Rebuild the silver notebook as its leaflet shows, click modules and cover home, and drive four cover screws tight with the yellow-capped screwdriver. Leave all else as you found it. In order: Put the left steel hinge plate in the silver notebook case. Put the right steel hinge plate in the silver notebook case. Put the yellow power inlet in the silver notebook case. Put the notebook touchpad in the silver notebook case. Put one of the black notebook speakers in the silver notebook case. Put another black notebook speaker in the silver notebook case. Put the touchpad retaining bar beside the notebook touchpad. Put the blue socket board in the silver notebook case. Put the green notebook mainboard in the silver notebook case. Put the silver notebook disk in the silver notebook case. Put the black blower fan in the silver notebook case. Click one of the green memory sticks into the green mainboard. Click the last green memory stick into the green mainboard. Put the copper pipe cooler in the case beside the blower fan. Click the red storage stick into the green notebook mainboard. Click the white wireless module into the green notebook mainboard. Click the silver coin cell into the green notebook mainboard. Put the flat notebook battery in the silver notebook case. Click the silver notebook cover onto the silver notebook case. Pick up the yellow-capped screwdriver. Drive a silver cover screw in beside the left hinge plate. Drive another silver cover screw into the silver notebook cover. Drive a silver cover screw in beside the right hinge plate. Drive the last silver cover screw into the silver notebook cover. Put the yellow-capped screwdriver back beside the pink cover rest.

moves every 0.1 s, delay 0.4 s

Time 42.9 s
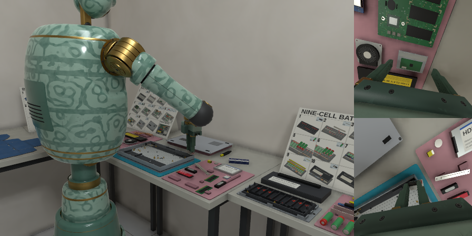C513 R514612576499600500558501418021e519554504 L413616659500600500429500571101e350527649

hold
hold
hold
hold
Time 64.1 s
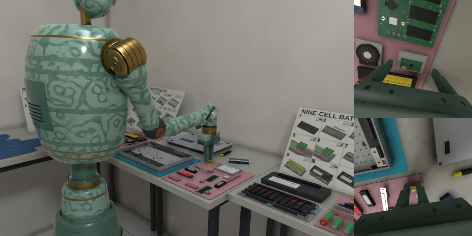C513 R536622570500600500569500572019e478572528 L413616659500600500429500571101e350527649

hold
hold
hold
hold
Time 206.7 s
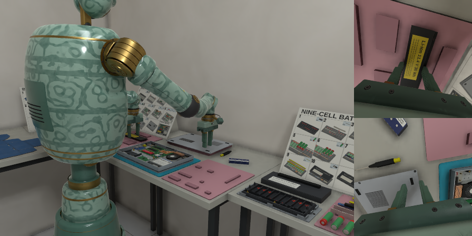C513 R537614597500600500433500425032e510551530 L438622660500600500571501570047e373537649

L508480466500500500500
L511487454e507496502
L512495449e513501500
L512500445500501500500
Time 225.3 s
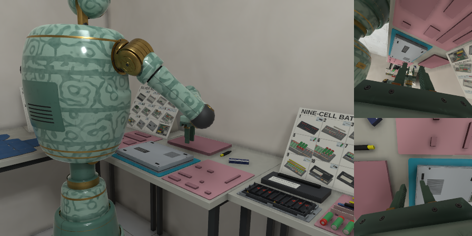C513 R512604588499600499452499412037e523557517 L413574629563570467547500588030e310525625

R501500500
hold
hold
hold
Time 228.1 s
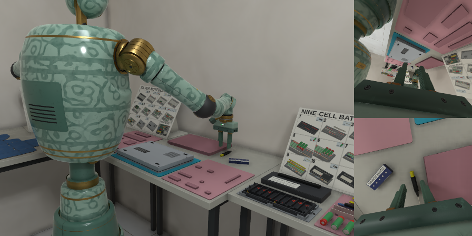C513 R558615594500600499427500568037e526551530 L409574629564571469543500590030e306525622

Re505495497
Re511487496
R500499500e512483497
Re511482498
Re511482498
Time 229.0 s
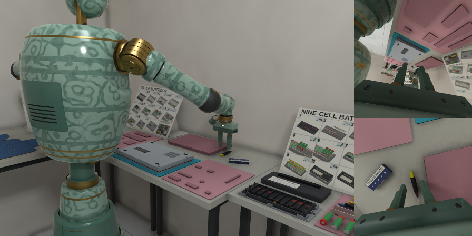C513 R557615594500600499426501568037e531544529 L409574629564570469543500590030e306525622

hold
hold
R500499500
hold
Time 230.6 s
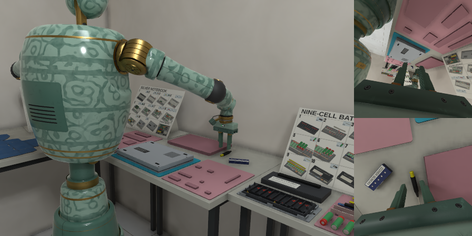C513 R558619595500600500426500568026e534538531 L409574629564571469543500590030e306525622

R500505499
hold
hold
R500502500500500500475
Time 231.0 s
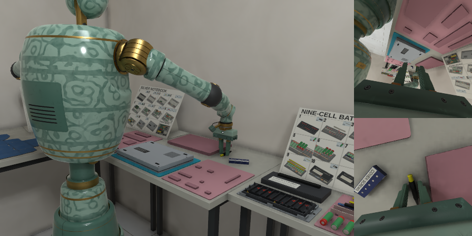C513 R558625595500600500426500568026e531541534 L409574629564571469543500590030e306525622

R500501500
hold
R500500499
hold
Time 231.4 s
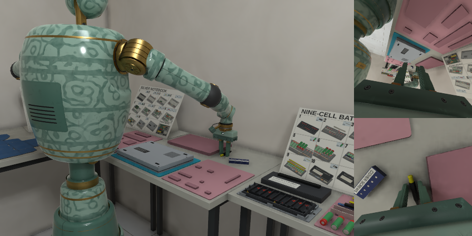C513 R558625595499600501426499568014e531541533 L409574629564570469543500590030e306526622

hold
R500490500
R499479500
R494466501
R489461502500499500500
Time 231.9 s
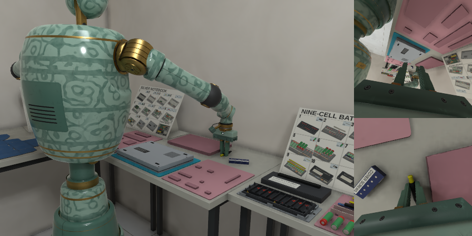C513 R558625595500600501426500568014e531541533 L409574629564570469543500590030e306525622

R483466503500490501500
R477476505500480501500
R467480507499473501500
R458480508499469500500
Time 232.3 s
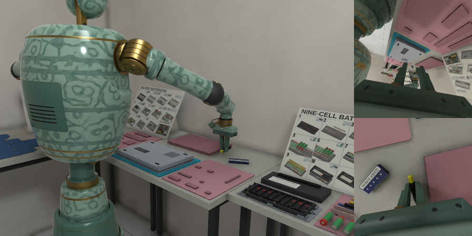C513 R556615595501600501426500568014e535536529 L409574629564570469543500590030e306525622

R452479509500467500500e502492504
R450478510500466501500e500493509
R450478510499465501500
R450478511499465500500
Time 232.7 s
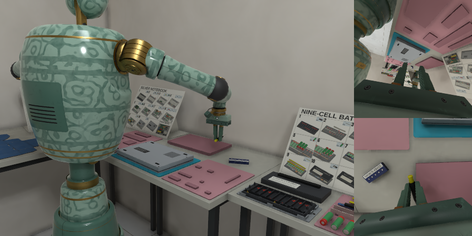C513 R545604598500600501409500542014e537533527 L409574629564570469543500590030e306526622

R450478510499466500500
R450477510500466500500
R449478510500465501500
R450479510499465501500
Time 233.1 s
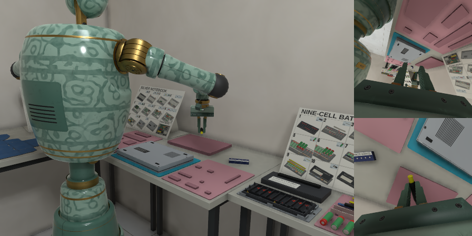C513 R522594602500600500401500488014e536531531 L409574629564570469543500590030e306525622

R452479510499466500500
R454480509500467500500 L501500499
R460484507499470499500 L509500498
R465488505498475498500 L519501495500500500505
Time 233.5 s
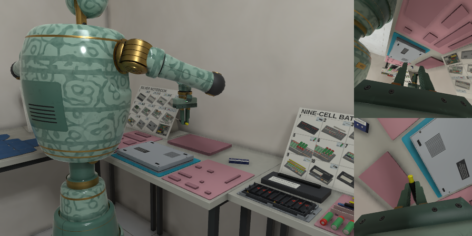C513 R504586606499600501416500446014e533530541 L409574629564571469543500590030e306525622

R466490504496485494500 L529502493
R465493503494495489500 L535502492500500500503
R465495502493500486500 L537502492
R467496500493501485500 L537502492500500500503
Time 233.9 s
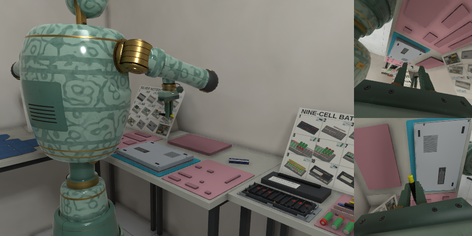C513 R484578610502600499452500412014e528528553 L413574628564570469543500590034e309527623

R473497499494500487500 L538503491
R480498499495500489500 L537502491
R489499499 L532502493501499500500
L523501495
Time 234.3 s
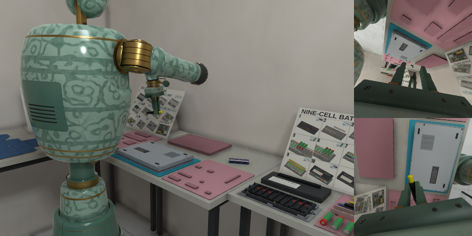C513 R470576611520597489456499410014e515519571 L428575624564570468544501590040e322533629

R500499499500500500500 L513500497
Re500503500 L504500499500500500503
hold
L499499500
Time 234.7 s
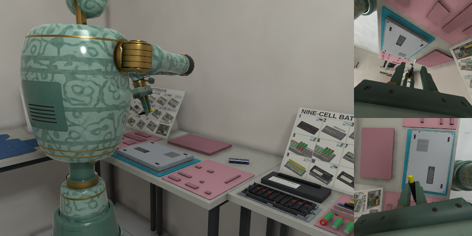C513 R464576611530594485456500410014e507515578 L441576622563571469544500590040e334537633

hold
hold
hold
hold
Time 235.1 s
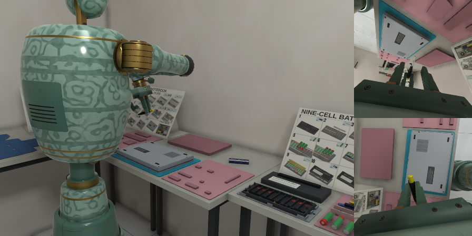C513 R464575611530594485456500410014e507516578 L443576621563571469544500590043e335537633

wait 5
L503505498500500500481
L505510497500500500473
L507512496
L508511496
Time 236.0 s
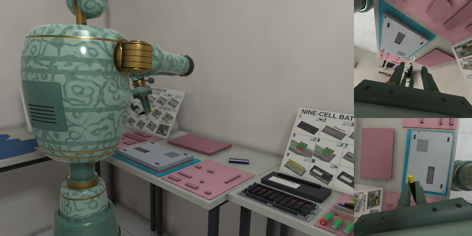C513 R464576611530594485456500410014e507516578 L443576621563571469544500590043e335537633

L507509496
L505507497
L503503498
hold
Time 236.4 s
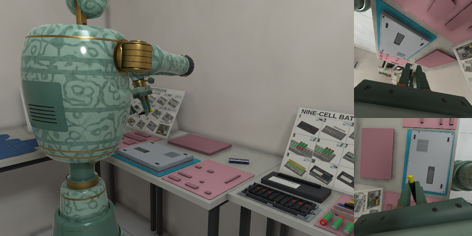C513 R464576611530594485456500410014e507516578 L446581619563571469544501590016e338540633

hold
L500500500500500500484
hold
hold
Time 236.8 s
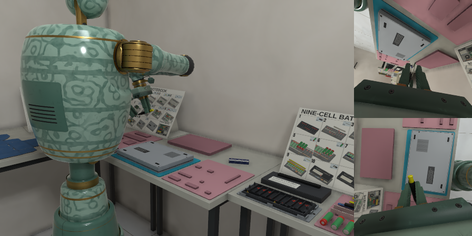C513 R464575611530594485456500410014e507516578 L447583619563571469544500590016e340541632

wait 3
R500499500500500500533
hold
L500499499
R499500499
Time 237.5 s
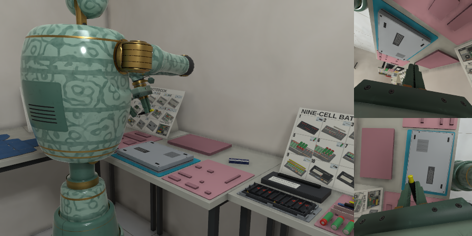C513 R464576611530594485456500410014e507516578 L447583619563571469544500590001e340541632

R499500499501500502500
R499501499503500505500
R500501500504500509500
R501501500505500511500
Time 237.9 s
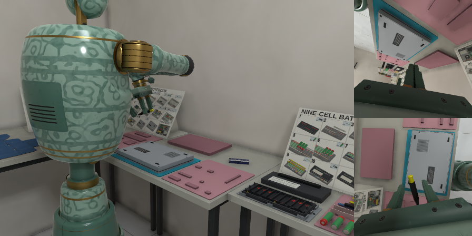C513 R464575611530594485456499410047e507516578 L447583619563571469544500590001e340541632

R500501500506500512500
R499501499506500513500
R499502499506500514500
R499502500507500515500e516526474
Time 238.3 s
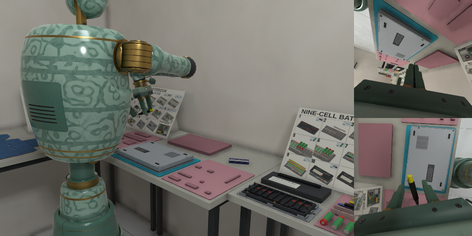C513 R464576611522597489456499410047e512520574 L447583619563571469544500590001e340541632

R499501500508500516500
R499501500508500517500
R499502501509500518500
R498502501509500518500
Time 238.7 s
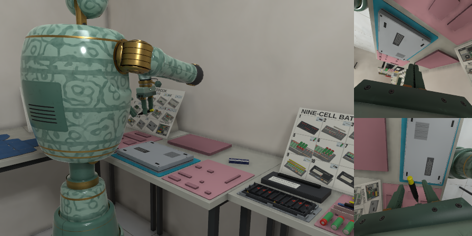C513 R464576611502600498457499410047e519529564 L447583619563571469544500590001e340541632

R498501500509500518500
R497501500509500519500
R497500501509500519500
R497500501509500519500e499524468
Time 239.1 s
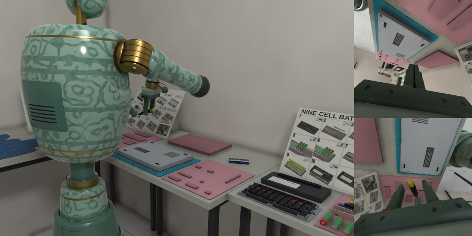C513 R463577612474596512457499410047e524539551 L447583619563571469544501590001e340541632

R497500501509500519500
R496500501509500518500
R497500501508500518500
R496499500508500517500
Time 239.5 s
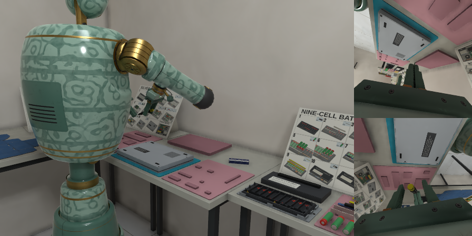C513 R462577612452585522457499410047e525548538 L447583619563571469544500590001e340541632

R497499500508500516500
R497499500507500515500
R497498501506500514500
R497498501506500512500
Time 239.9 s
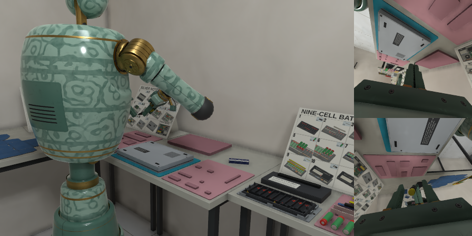C513 R461577613430563533457499410047e523556527 L447583619563571469544500590001e340541632

R498499501506500511500
R498499500505500510500
R498499500503500508500
hold
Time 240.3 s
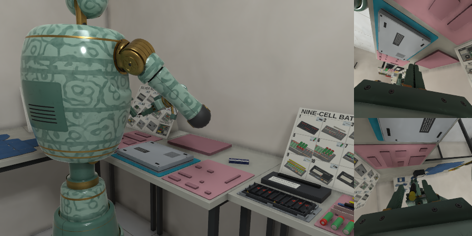C513 R460576613420547538457499410047e519561522 L447583619563571469544500590001e340541632

hold
hold
hold
hold
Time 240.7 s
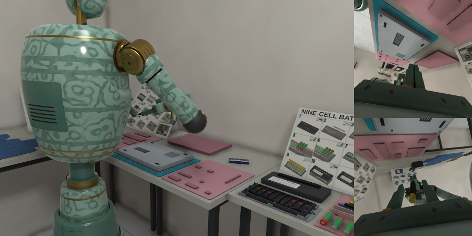C513 R459576613415534540457499410047e516564520 L447583619563571469544500590001e340541632

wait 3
R497500501500500500485
R494501503500500500473
R493501504
R494501504
hold
R499500500
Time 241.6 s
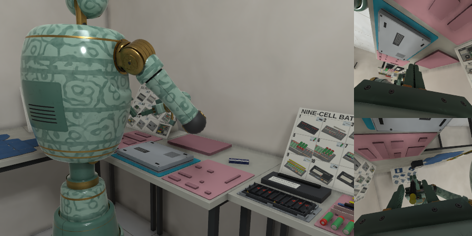C513 R458576614415534540457499410020e515565520 L447583619563571469544500590001e340541632

hold
R499500499500500500481
hold
hold
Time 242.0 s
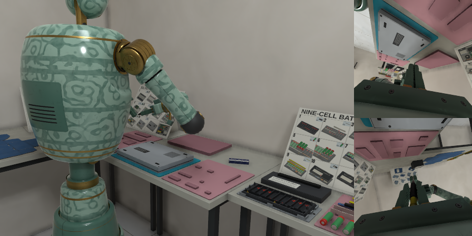C513 R456577615415534540457499410020e515565522 L447583619563571469544500590001e340541632

hold
hold
hold
L500500500500500500521
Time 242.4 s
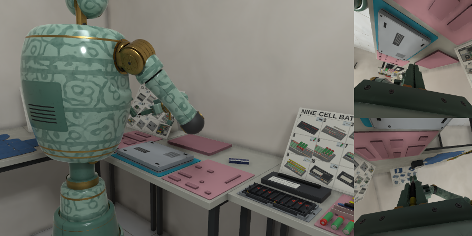C513 R456577615415534540457499410014e515565522 L447583619563571469544500590001e340541632

hold
hold
R500499500
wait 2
L496495501
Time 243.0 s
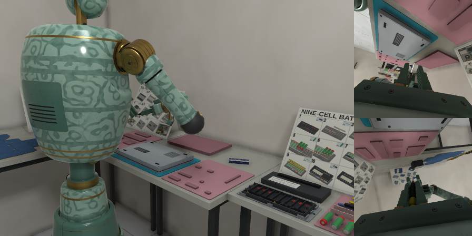C513 R456577615415534540457499410014e514565522 L447583619563571469544501590022e340541632

L489488504
L480483507501499500500
L470484508501498502500
R502501499499500497500 L463491507500496505500
R507503498497500492500 L459501505500493509500
R511505498495500488500 L455509503501491512500
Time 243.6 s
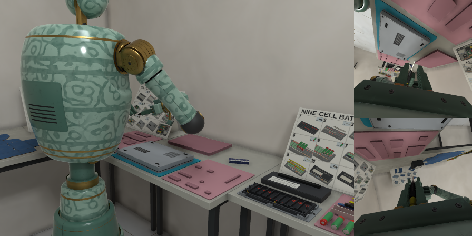C513 R456577615415534540457499410014e515565522 L443579621564571470543500590022e335538633

R514506497493500486500 L448513503501489514500
R515506496492500485500 L442514503501488515500
R516506496493500484500 L440514503501488515500
R516506497493500484500 L441515502501488515500
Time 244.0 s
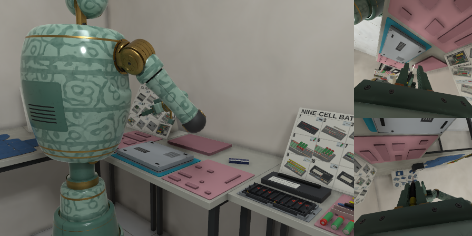C513 R459578615419543539457500410014e518562523 L426578623558578476534503594022e322531630

R516506497492500484500 L441515502501488515500
R517505496492500483500 L440514503501488515500
R516505496493500484500 L440514503501488516500
R516505496492500484500 L439514502501488516500
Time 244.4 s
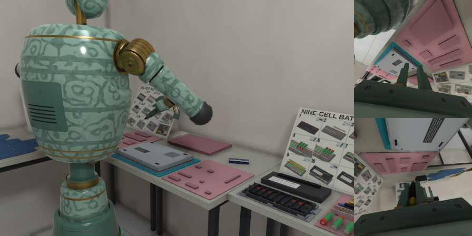C513 R466581613433567532457499410014e524555526 L399585625541590488513507599022e307524622

R517505496492500484500 L440513502501488515500
R517505496492500484500 L440513502501488515500
R517505495493500484500 L441513502501488515500
R517504495493500484500e500490514 L448511502501489513500
